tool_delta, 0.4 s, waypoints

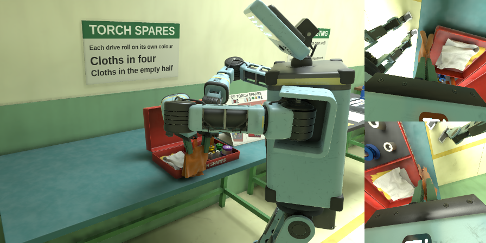R 122 543 1202, -7 99 -11, 53 -6 -85, 9. L 50 530 1155, 24 97 10, -56 5 83, 3. Base. Camera 665, 1 32 95, 100 -4 0

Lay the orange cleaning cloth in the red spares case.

R499397521507499510496 L506609527498500511497 B500500500
